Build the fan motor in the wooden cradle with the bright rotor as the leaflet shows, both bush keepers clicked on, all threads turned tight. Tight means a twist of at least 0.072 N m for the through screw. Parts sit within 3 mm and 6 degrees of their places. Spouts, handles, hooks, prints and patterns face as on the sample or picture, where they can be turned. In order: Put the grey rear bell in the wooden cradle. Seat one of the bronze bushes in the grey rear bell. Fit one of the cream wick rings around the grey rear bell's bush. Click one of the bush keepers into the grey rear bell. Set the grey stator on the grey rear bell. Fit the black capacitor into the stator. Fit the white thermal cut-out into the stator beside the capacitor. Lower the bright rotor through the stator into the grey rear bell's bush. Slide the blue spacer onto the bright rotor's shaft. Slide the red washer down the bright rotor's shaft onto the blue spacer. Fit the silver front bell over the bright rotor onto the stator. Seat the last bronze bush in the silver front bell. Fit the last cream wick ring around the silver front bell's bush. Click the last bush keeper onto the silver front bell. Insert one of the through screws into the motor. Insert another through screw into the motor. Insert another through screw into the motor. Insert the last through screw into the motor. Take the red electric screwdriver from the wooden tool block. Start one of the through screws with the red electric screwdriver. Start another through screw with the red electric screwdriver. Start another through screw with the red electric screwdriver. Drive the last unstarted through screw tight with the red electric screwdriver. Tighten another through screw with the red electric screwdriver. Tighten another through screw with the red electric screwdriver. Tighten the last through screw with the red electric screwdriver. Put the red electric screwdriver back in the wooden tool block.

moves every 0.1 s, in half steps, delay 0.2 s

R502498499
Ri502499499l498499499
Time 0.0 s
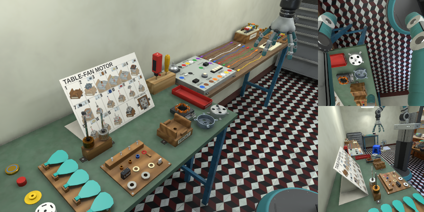C535 R638603525500600500471500404158t500410647i585472647m553573647r447573647l415472647e693475469

Ri510497495l490497495
Ri519494489l481494489
Ri518494489l482494489
Ri516495489l484495489
Ri512496490l488496490
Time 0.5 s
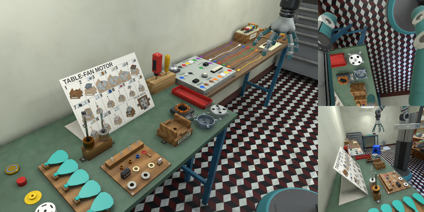C535 R638603525500600500471500404158t500410647i597468641m553573647r447573647l403468641e693475469

hold
Ri505499496l495499496
Ri502500499l498500499
R503504501i501500500l499500500
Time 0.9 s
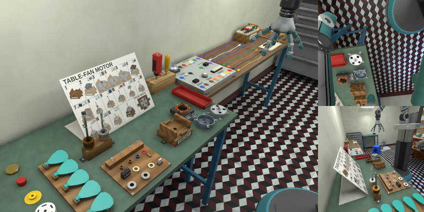C535 R638603525500600500471500404158t500410647i611464630m553573647r447573647l389464630e693475469

R503518501e500518500
R503534501e502536499
R502546499e500546500
R502550499e497546502
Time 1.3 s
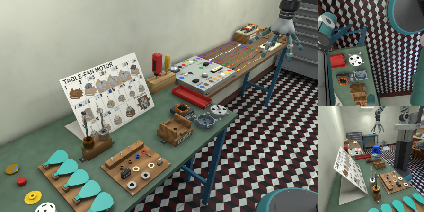C535 R638606525500600500471500404158t500410647i613464629m553573647r447573647l387464629e693476470

R502550499e497544502
R503544501e500542500
R503530501e504540495
R502514499e507526493
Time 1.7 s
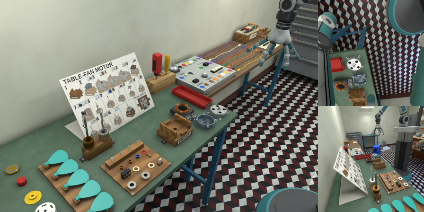C535 R638617525500600500471500404158t500410647i613464629m553573647r447573647l387464629e692486470

hold
hold
hold
hold
